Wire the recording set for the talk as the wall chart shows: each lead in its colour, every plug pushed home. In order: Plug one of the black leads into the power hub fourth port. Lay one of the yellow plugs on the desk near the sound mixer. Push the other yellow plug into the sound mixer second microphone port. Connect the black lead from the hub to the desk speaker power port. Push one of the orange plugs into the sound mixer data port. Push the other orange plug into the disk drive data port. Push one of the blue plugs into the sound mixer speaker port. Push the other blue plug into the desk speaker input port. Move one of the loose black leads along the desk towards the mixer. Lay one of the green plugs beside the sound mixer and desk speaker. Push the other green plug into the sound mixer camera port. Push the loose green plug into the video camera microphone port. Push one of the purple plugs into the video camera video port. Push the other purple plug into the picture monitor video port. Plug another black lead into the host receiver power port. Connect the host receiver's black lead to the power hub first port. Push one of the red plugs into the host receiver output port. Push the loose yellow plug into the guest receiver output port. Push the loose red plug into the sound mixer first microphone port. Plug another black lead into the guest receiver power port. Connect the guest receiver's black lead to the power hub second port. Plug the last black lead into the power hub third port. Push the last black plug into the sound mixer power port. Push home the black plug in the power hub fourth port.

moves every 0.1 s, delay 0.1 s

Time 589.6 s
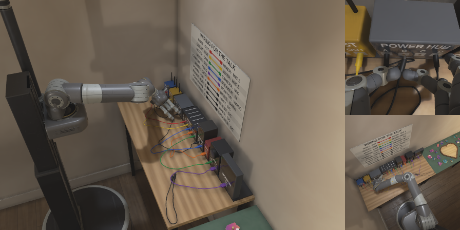C540 R496834672559579517532497405003t500484661i530594676m500510660r470594677e457732573

R500501500
hold
hold
hold
R499499502
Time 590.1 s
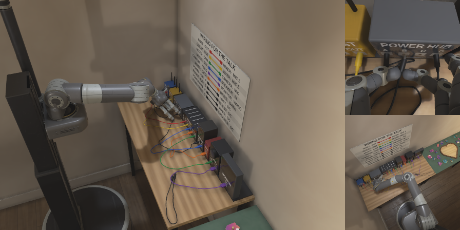C540 R496835672559579517532497405003t500484661i530594676m500510660r470594677e457732574

R499499503
R501499503
R502500502
R502500501
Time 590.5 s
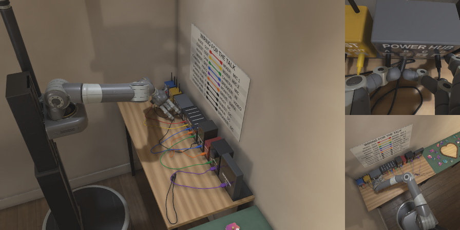C540 R497834673559579517532497405003t500484661i530594676m500510660r470594677e457732575

R503500501
R503500499
R503500498t500513491m500484491
R503500497t500515490i500501500m500482489
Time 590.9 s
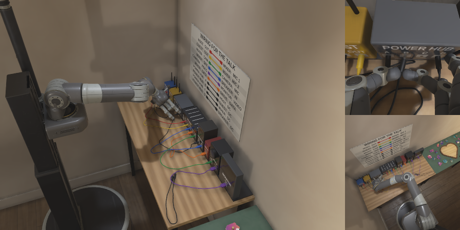C540 R497834673559579517532497405003t500484661i530594676m500510660r470594676e457732575

R504499496t500517489m500480487
R504499496t500518488m500477485
R504500496t500520486m500475483
Rm500474482
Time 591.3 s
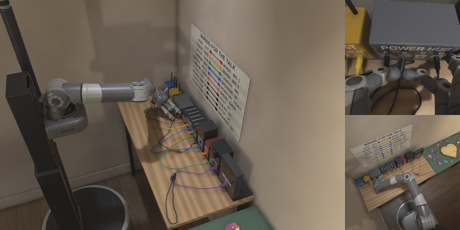C540 R497834673559579518532497405003t500484661i530595676m500510660r470594677e457732574

hold
Rm500473481
hold
R503500497500501500500
R502500498500503500500
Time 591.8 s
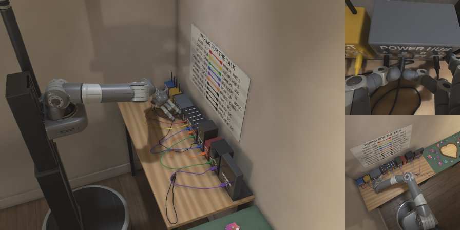C540 R497834672559579518532497405003t500484661i530595676m500510660r470594677e457732574

R502500499500505500500
R503501499501505500500
R504500499501505500500
R504500497501505500500e500504501
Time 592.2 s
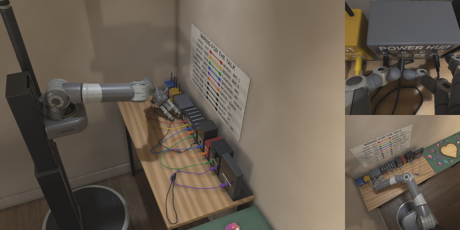C540 R498834673560579515526498403003t500484661i530595676m500510661r470594677e457732576

R504500497501505500500e500504500
R504500497501506500500e499504503
R505499497501505500500
R504500497500503500500
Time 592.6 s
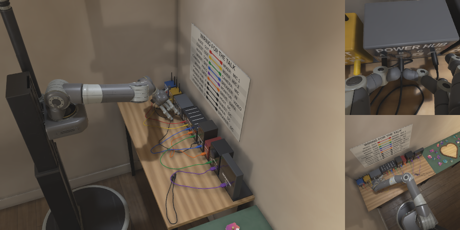C540 R498834672560579512520500402003t500484660i530595676m500511662r470594677e457734576

R504501497
hold
hold
R504500496501501500500
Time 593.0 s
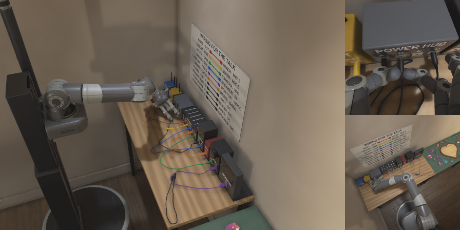C540 R498834672560579512519500402003t500484660i530595676m500511662r470594677e457734576

R504500495502501500500
R505500496
R506500498
R507501498
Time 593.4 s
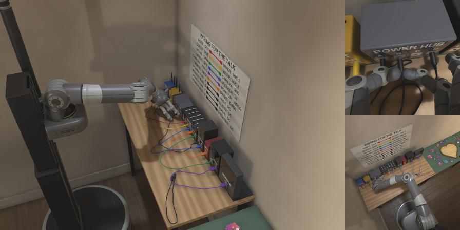C540 R498834672560579513519502402004t500485660i530595676m500511662r470594677e457734575

R508501498
R508501498
R507502499
R507501500
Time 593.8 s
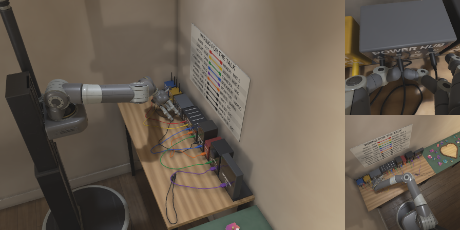C540 R499834671560579513519502402004t500485659i530595676m500512662r470594677e457734575

R507500501
R508499500
R509499499
R510500499
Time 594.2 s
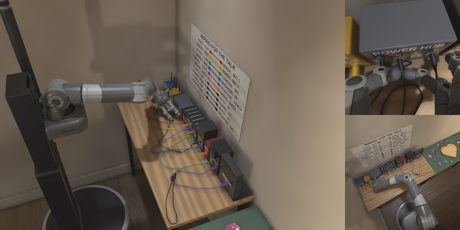C540 R499834672560579513519502402004t500485659i530595676m500512662r470594677e457734575

R511501500
R511501501
R509501501
R507500500
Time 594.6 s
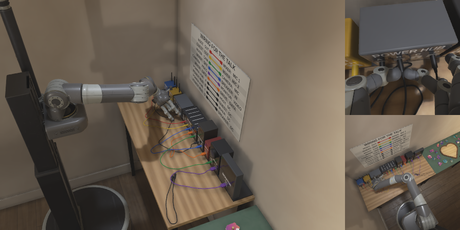C540 R500834672560579513519502402004t500485659i530595676m500512662r470594677e457734576

R504500499
hold
hold
R502500499
R500500499500500500500r500501499
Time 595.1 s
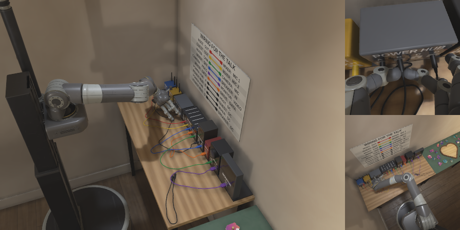C540 R500834672560579513518502402004t500485659i530595676m500512663r470594677e457734576

R499500500t500514491i500508496m500478484r500508496
Rt500503496i500517491m500494493r500517491
Rt500495499i500522487m500505497r500526484
Rt500494499i500519487m500507497r500522485
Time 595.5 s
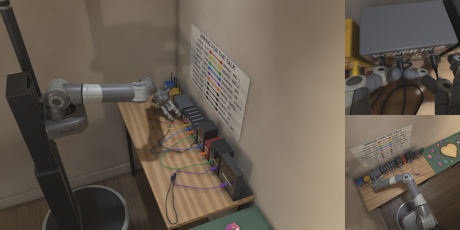C540 R500834672560579513518502402004t500485658i530607670m500512662r470606671e457733576

Rt500494500i500513490m500508500
Rt500497500i500508493m500504501r500506495
Ri500505496
hold
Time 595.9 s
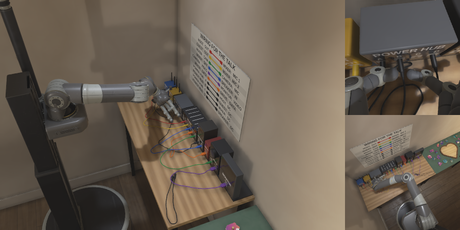C540 R500834672560579513518502402016t500480658i530622659m500519660r470623658e457733576

hold
hold
R498492499
R496484497e502493494
R494478492
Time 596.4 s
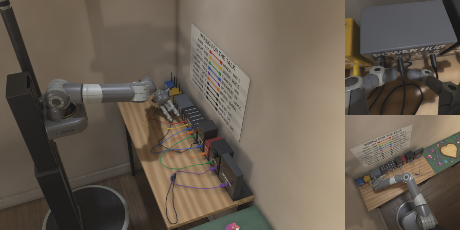C540 R499833672560579513518502402016t500479658i530625657m500519660r470624658e457732575

R492477485500500501500
R493477471499496501500
R493478457498492501500t500501500
R496481445498491501500t500503499i500499501m500496498r500500499e501477439
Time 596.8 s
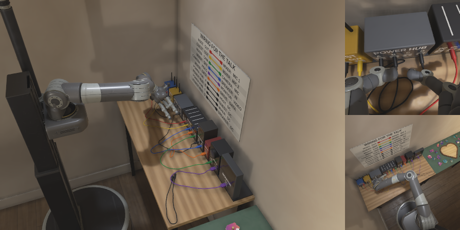C540 R496823665559579514521502402016t500479658i530625657m500519660r470624658e459724566

R498486440497490502500t500502500i500499500m500498500r500501499e495482433
R499490439497489502500t500503499i500498501m500495498r500500499e490482434
R500493439497489501500t500506497i500495504m500490495r500498502e485481436
R502494439497490501500t500500501i500503497m500501501r500505496e480480437
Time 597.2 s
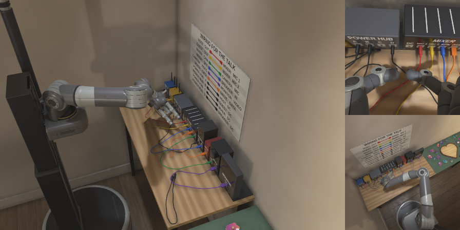C540 R495816636555581521538498407010t500482657i530620661m500515659r470620661e456713531

R501498438497490502500i500503497r500505496e475482440
R503498438497489501500t500497502e471480444
R503499439497489501500i500503497r500502498e469479450
R503500440497490501500e468478457
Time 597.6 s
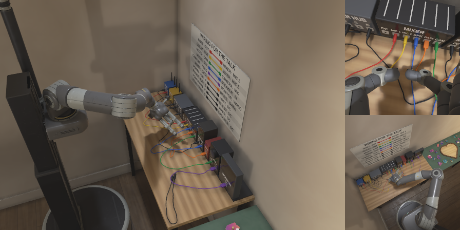C540 R496815612551582525551495414011t500482658i530617664m500516660r470624658e447707511

R503501440498491500500i500505495e467476464
R503502442498491500500i500506495e468475470
R504502443497490501500e471474478
R504503445497490501500e477472489
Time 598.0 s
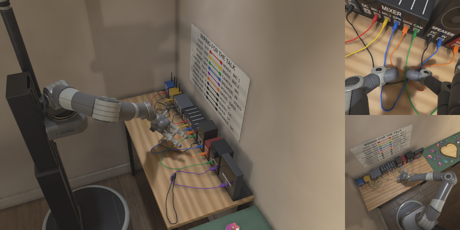C540 R497815586547583529563491423012t500481658i530616665m500517660r470625657e433697494

R504504446498491500500i500505496e482469498
R504505449498492500500i500505496e489469506
R504505451498492500500i500505496e497470515
R505505452497491500500i500504496
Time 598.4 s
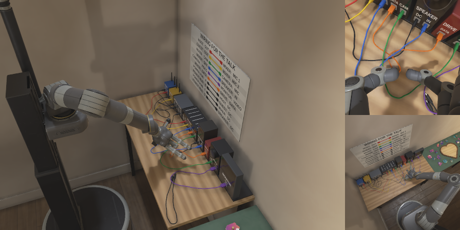C540 R498817562542585532574489433012t500481658i530620661m500517660r470625657e424684492

R505506452497491500500i500503497
R505507449498491500500e508488518
R505509445498491499500e508497512
R506511443497490499500e508506504
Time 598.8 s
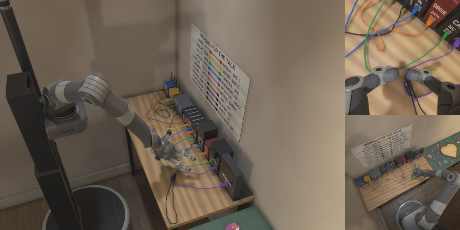C540 R501820540538585535582486445012t500481658i530624657m500517660r470625657e426676500

R507514444497489499500
R507517447497490499500
R506520454497491499500
R506521470498494500500
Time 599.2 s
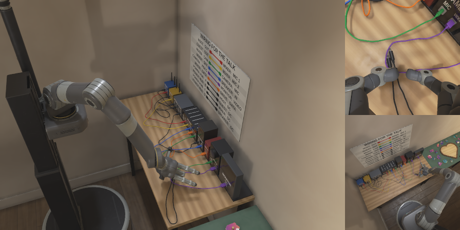C540 R504826515534586538590482459012t500481658i530625657m500517660r470625657e429682499

R505520485499498500500
R503513494
hold
hold
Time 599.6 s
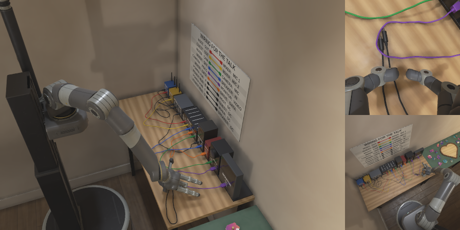C540 R506834506532587538592482465012t500481658i530625657m500517660r470625657e432691496

hold
hold
hold
R503508504500499499500
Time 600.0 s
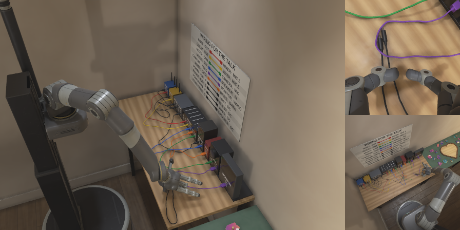C540 R506834506532587538592482465012t500481658i530625657m500517660r470625657e432691496

R506516508
R505518507
R502513505
R500509502
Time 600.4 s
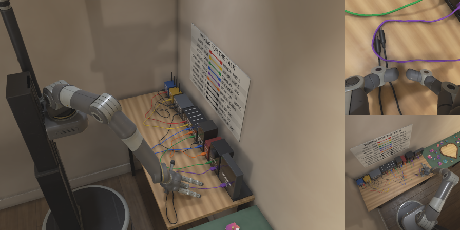C540 R507840509532587538592481466012t500481658i530625657m500517660r470625657e434697496

R500506499
R498503494
R496500488
R493499483499501500500
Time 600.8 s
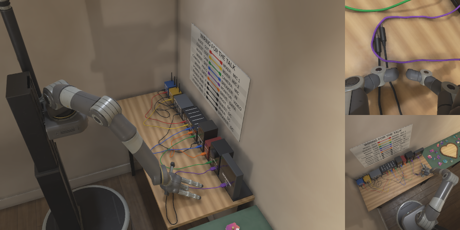C540 R507842507532587538592481466012t500481658i530625657m500517660r470625657e434699495

R491500480500502500500
R488500479500503500500
R484500480500504500500
R482500483500505500500
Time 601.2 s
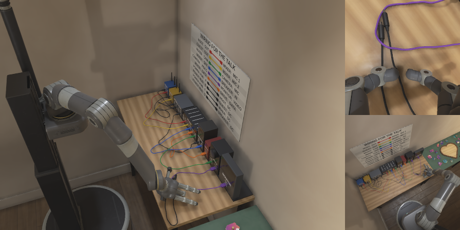C540 R502842498534587537591481462012t500481658i530625657m500517660r470625657e430699491

R483499487500504500500
R489494493500502500500
R495488499501502500500
R492484508507505498500
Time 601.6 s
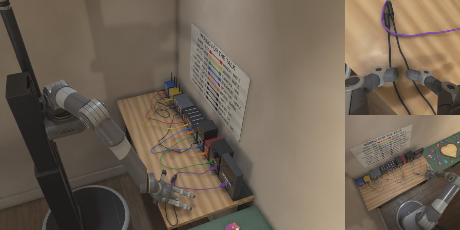C540 R496840493536586535588481458012t500481658i530625657m500517660r470625657e424696486

R484484514514509496500
R480488514516511494500
R483492514515510494500
R487498513512508495500
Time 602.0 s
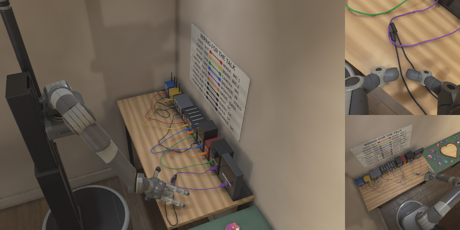C540 R490834499547576545580485443012t500481658i530625657m500517660r470625657e412694478

R491501509508506496500
R495502504505503497500
hold
R500500501
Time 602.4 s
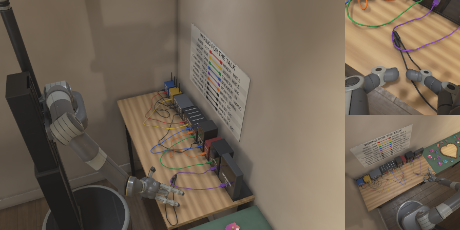C540 R487834502554569549575487435012t500481658i530625657m500517660r470625657e401700470

hold
hold
hold
R500488497498499501500
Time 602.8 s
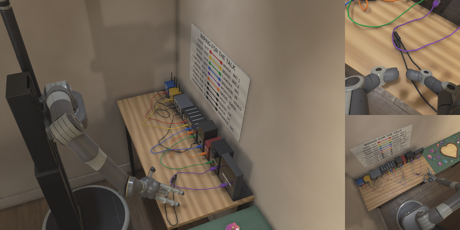C540 R487834502554569549575487436012t500481658i530625657m500517660r470625657e400701470

R503477494495497501500
R516479496489493503500
R530488500483490504500
R540503507480489504500
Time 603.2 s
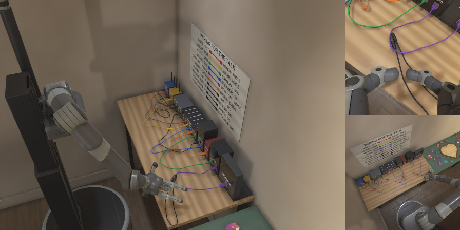C540 R494826501547578542582480446012t500481658i530625657m500517660r470625657e410688479

R539516512481490503500
R528521513486493501500
R516521510492497500500
R507520505
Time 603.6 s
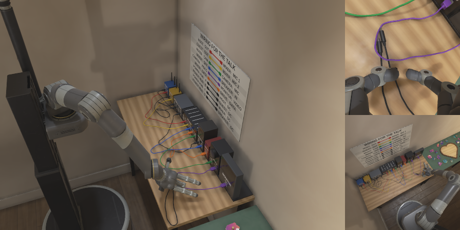C540 R505833505541586531587473459012t500481658i530625657m500517660r470625657e424689490

R502518502499500500500
R500515501
R500511500
R499507500
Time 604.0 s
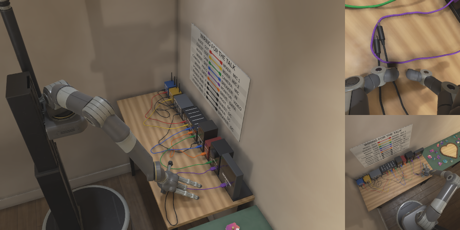C540 R506841506541586530587473460012t500481658i530625657m500517660r470625657e428696489

R499504500
R498503497
R497502493
R495501487
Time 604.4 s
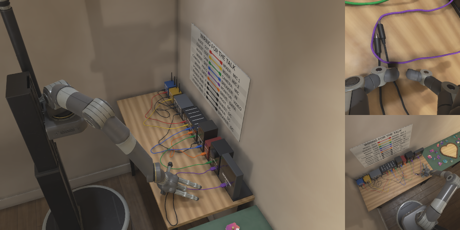C540 R506842505541586530587473460012t500482658i530625657m500517660r470625657e428697489

R492501482
R491502480500501500500
R490502479500502500500
R489502481499503500500e491501492
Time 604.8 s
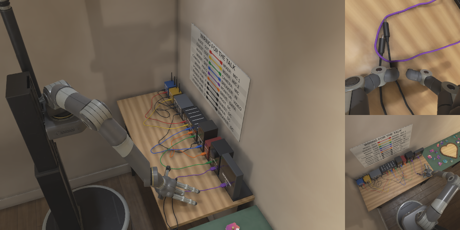C540 R503842497541586529587473458012t500482658i530625657m500517660r470625657e424697486

R488501482499504499500e489499491
R487501484500504499500e487499490
R487502487500504500500e487500490
R492502492t500498501
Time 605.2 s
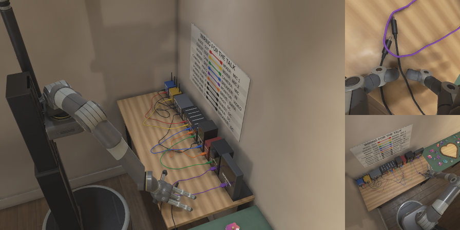C540 R498842491543586527584473453012t500482658i530625657m500517660r470625657e421696484

R496501497
hold
hold
hold
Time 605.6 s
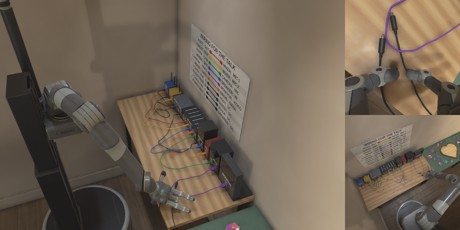C540 R497842490543587526584473452012t500482658i530625657m500517660r470625657e419696482

hold
Rt500498501
hold
R499500500
R499493500t500497501
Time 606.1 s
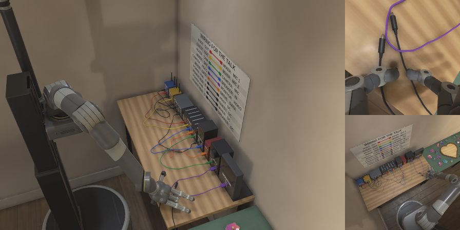C540 R497842490543587526584473452012t500482658i530625657m500517660r470625657e419696482

R497487501502501499500
R491484507510503498500t500499500
R485485513517504497500t500501500
R484488514518505496500
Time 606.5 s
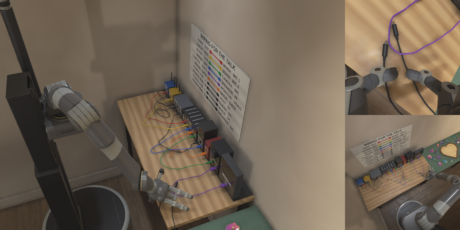C540 R494836492545583533582476447014t500480658i530625657m500517660r470625657e416693481

R485493513518506496500
R488498512515505497500
R492501508511504497500
R496502504506502498500
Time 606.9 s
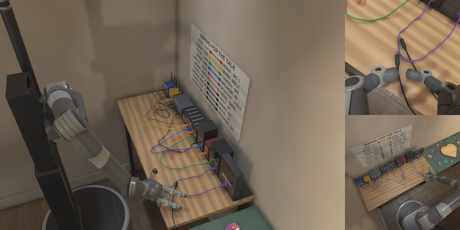C540 R489833498552571547576486436013t500481658i530625657m500517660r470625657e404698472

R498501501
hold
hold
R505505506500501500500
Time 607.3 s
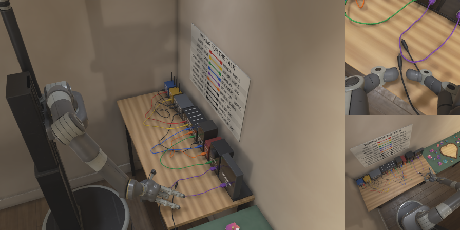C540 R488834499554569549575487435013t500481658i530625657m500517660r470625657e401701470

R509511513500502500500
R510516513500502500500
R507516509500502500500
R504513505
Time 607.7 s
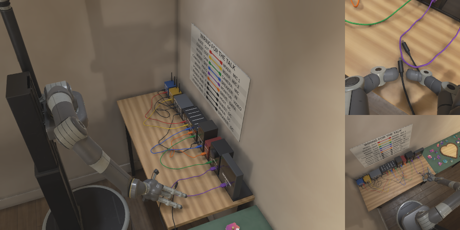C540 R491839503555569548574488433013t500481658i530625657m500517660r470625657e403705470

R501510503
R500507501
R500504500
hold
